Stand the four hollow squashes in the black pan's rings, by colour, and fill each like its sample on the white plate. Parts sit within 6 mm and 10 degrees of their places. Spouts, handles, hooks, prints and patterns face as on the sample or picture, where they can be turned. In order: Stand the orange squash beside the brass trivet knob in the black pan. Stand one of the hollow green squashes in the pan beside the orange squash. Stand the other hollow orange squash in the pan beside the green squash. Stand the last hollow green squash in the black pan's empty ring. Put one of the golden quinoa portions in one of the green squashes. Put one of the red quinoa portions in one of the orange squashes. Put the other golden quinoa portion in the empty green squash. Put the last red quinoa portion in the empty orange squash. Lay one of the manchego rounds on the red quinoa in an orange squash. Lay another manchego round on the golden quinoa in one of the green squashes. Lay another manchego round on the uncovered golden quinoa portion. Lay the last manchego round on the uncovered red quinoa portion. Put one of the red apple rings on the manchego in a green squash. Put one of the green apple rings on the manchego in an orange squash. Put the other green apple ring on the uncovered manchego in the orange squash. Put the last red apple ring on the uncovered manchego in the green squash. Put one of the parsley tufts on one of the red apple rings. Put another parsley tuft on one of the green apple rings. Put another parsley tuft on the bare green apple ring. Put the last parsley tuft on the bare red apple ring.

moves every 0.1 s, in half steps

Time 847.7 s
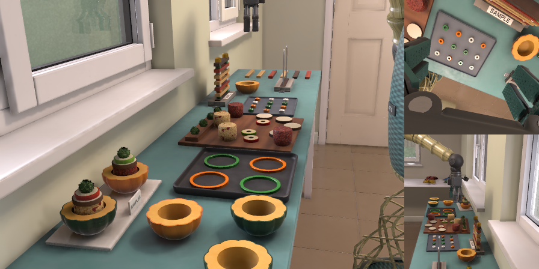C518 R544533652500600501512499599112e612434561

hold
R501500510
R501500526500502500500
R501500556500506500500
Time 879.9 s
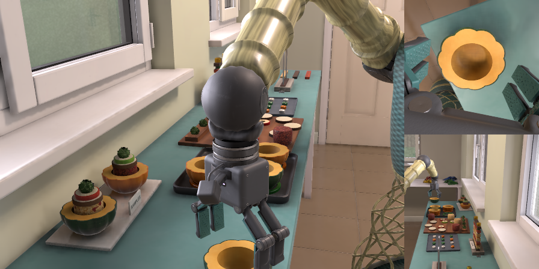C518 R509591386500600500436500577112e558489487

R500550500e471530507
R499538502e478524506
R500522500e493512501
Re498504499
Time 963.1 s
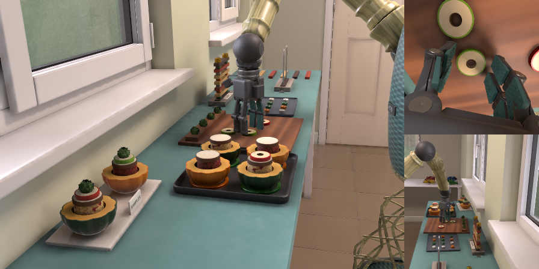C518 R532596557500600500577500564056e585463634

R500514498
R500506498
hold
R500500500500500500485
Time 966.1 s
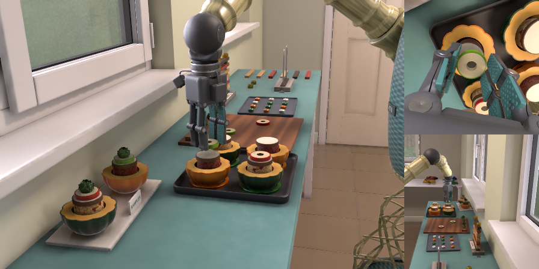C518 R500577478501600501577499564042e561474570

hold
hold
hold
R500514502
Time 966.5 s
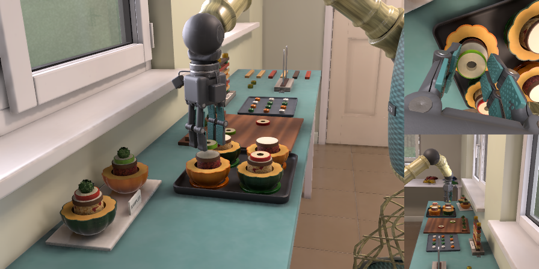C518 R499577477500600500577500564042e561474570

R500526502
R500524502
R500512500500500500514
R502504500
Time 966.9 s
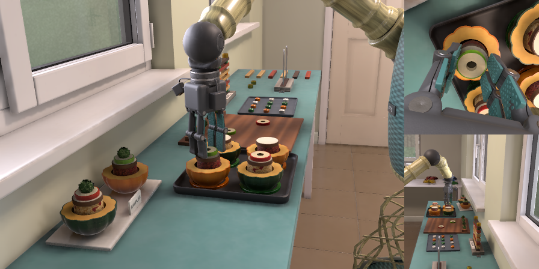C518 R499581477500600500577500564042e560475569

hold
hold
hold
hold
R501486508
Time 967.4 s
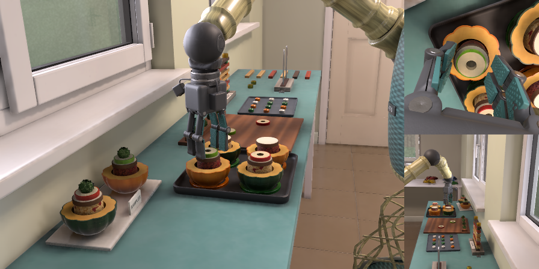C518 R500581477500600500577500564056e560475569

R503472520e507486525
R511472555e513476555
R520484590e520470580
R522490608e524468592
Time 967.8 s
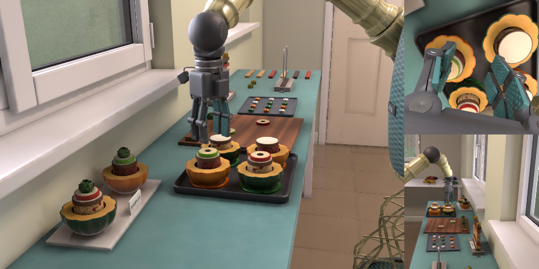C518 R502577491500600500577500564056e563470580

R522494610e526472591
R522498608e528476591
R522500610e530482591
R522498610e534484590
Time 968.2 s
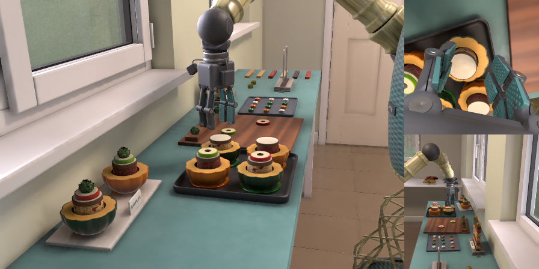C518 R507576515500600499577501564056e569465600

R524500610e536488590
R522502608e537490586
R522506610e539494586
R522512608e537500584
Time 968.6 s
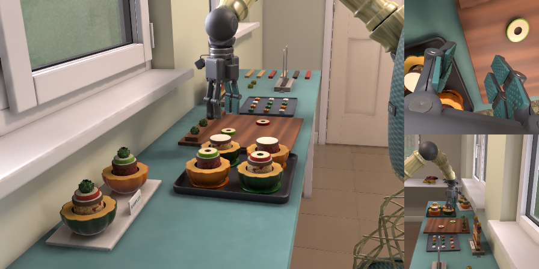C518 R512577539500600499577501564056e578463620

R522518606e536504580
R519530600e531510573
R518544590e522516562
R512548559e507516535
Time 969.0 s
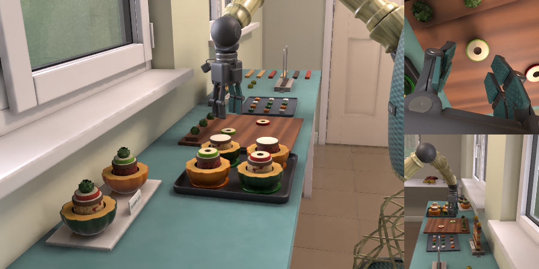C518 R516585560500600499577500564056e585465637

R505540526e494512513
R501524506
hold
hold
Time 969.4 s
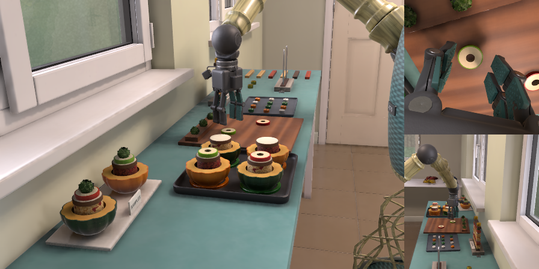C518 R516589562500600500577500564056e583467638

hold
hold
hold
R500516498
R499532494
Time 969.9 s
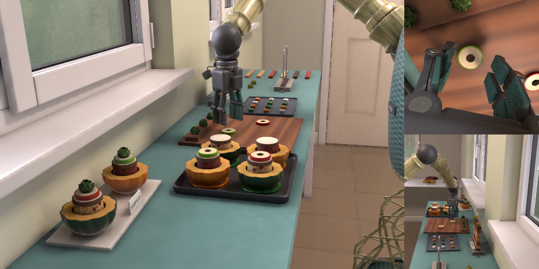C518 R516589562500600500577500564056e583467638

R499534496
R500528498
R502520500e490512501
R500516500
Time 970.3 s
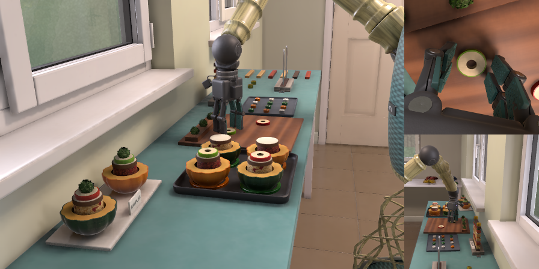C518 R516597561500600500577500564056e580469636

R500508500
hold
hold
R500500500500500500485
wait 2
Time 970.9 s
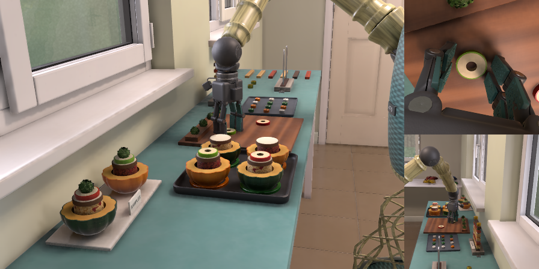C518 R516598561500600500577500564056e579470636

hold
hold
hold
hold
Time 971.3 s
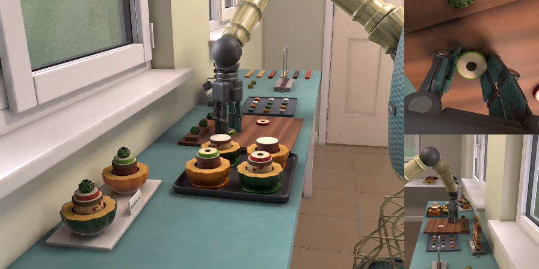C518 R516598561500600500577500564042e579470636

hold
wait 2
R500482498
R501460496
R507436479e526474499
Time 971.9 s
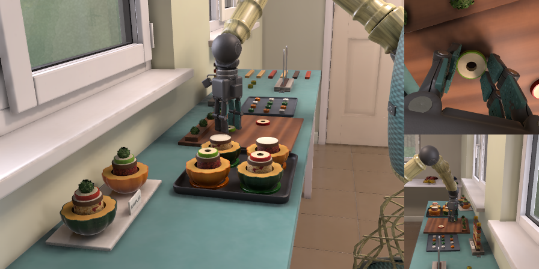C518 R516594561500600500577500564042e581468636

R515422458e525468489
R522430433e514466468
R527450414e501468447
R530470401e492472435
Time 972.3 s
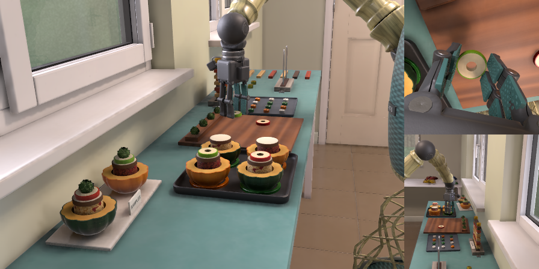C518 R521580547500600500577500564042e584461629

R532482399e487478429
R533492397e484482425
R533498397e482486424
R533500397e484488423
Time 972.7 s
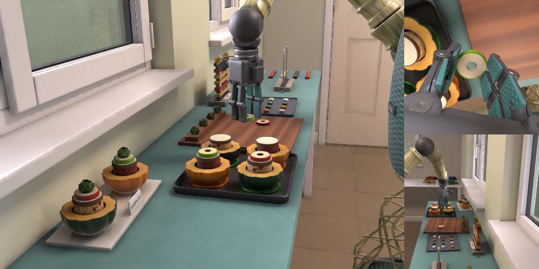C518 R528577525500600500577500564042e581456613

R533500397e486492421
R533498399e488494421
R530498405e488494425
R525500426e493498442
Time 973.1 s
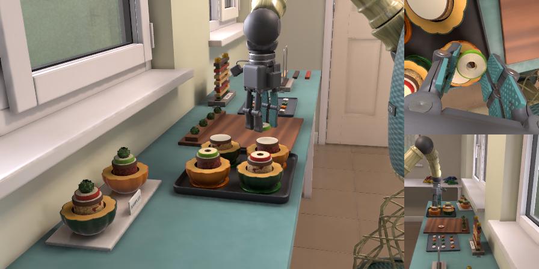C518 R535577503500600501577500564042e579455595

R516502452e495500464
R507500479e498502484
R501498494
hold
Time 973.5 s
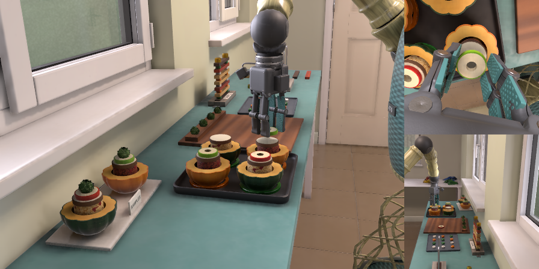C518 R537577497500600500577500564042e578455590

hold
R498514500
R498526500
R498524500
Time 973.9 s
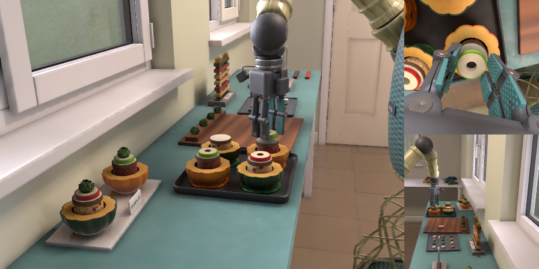C518 R537580497500600500577500564042e577455589

R500514500500500500514
hold
hold
R500500500
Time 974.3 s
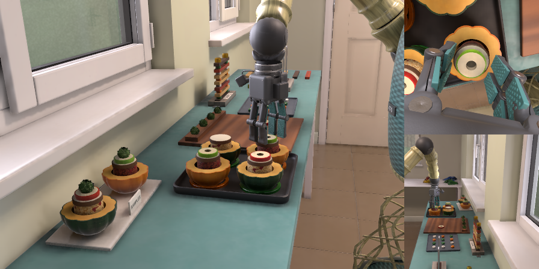C518 R537582497500600500577500564056e577456588

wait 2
R501486508e504496514
R503474520e512490529
R507474556e521486556
R509484590e529486581
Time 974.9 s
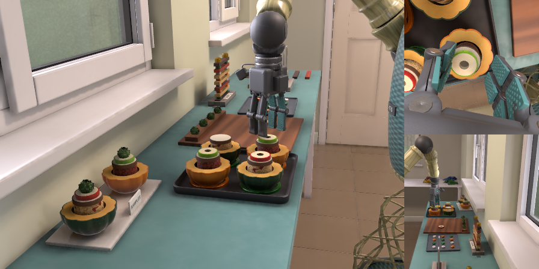C518 R537578503500600500577500564056e579454595

R510490606e534490592
R512494609e536494594
R514498609e538496594
R512498609e542498591
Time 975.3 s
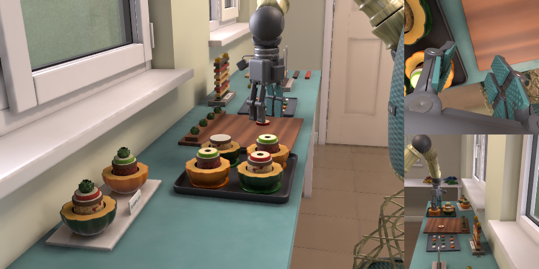C518 R540576526500600499577501564056e587452615

R512500609e544504591
R512502609e546508591
R512502609e548510589
R512506609e549514586
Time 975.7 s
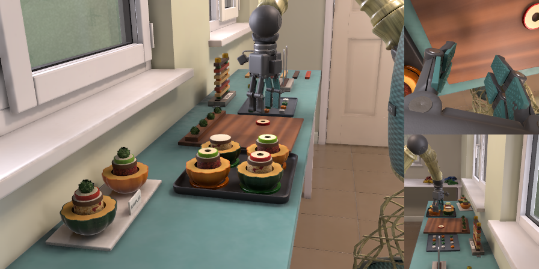C518 R542577547500600499577501564056e597454636

R512512609e551518586
R512518607e549522580
R509530602e541526571
R509542590e530530561
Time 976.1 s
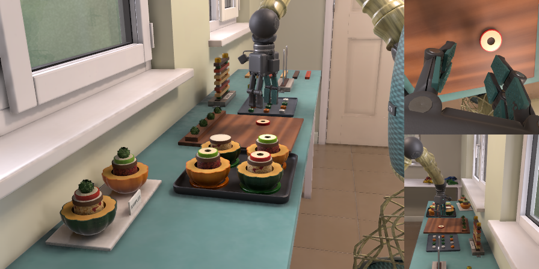C518 R545580571500600499577501564056e608459654

R506546560e511524535
R502540528e493512511
R499522508
hold
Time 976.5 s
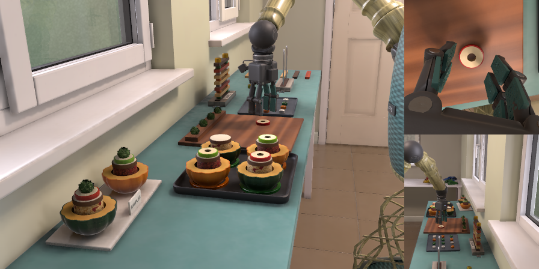C518 R546589582500600499577500564056e608463659

hold
hold
R501516496
R501532496
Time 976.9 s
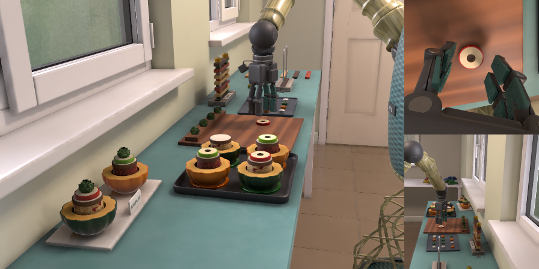C518 R546590582500600500577500564056e607463658

R499536496e477508493
R500528498e481510496
R500520500500500502500e488506498
R500514500
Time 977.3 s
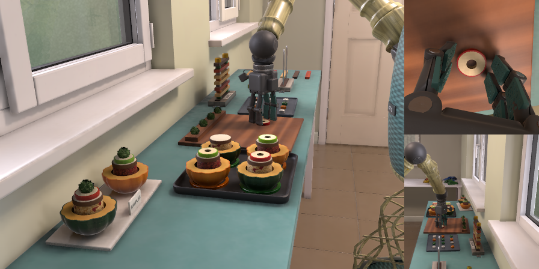C518 R546596581500600500577500564056e603465657

R500508500
hold
hold
R500498498500500500485
